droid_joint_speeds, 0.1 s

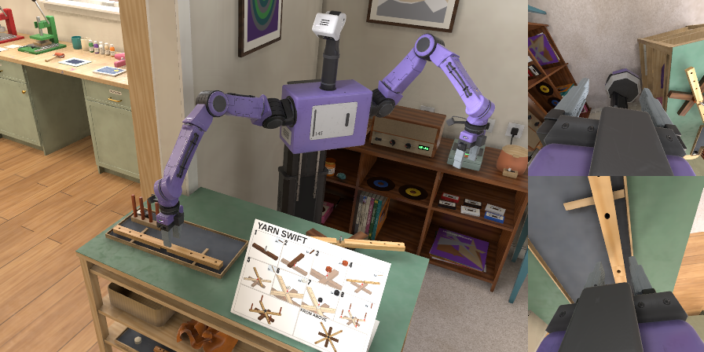R joints 147 59 -35 75 -10 -51 -80, 327 -697 69, 0 0 -100, 72 -69 0, 46. L joints 167 24 -8 104 -4 -72 38, 465 390 302, 0 0 -100, 34 -94 0, 94. Torso joints 804. Base. Camera 1639 -831 1075, -82 29 -50, 32 95 3

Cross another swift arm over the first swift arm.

[-0.24, 0.12, 0.20, -0.06, -0.09, 0.12, -0.01, 0.51, 0.00, 0.00, 0.00, 0.00, 0.00, 0.00, 0.00, 0.00, 0.001, 0.000, 0.000, 0.00]
